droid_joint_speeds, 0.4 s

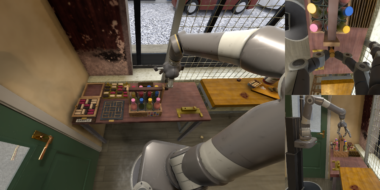R joints 60 19 84 113 -43 73 0, 511 98 1158, 9 2 -100, 97 21 10, 9, tips 0 -18 175, 30 98 175, 0 14 177, -30 95 176. Torso joints 803. Base. Camera 13 170 1664, 59 11 -80, 18 -98 0

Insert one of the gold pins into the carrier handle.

[-0.09, 0.04, -0.09, 0.04, -0.03, -0.08, 0.07, 1.00, 0.000, 0.000, 0.000, 0.000, 0.000, 0.000, 0.000, 0.000, 0.000, 0.000, 0.000, 0.000, 0.000, 0.000, 0.000, 0.000]
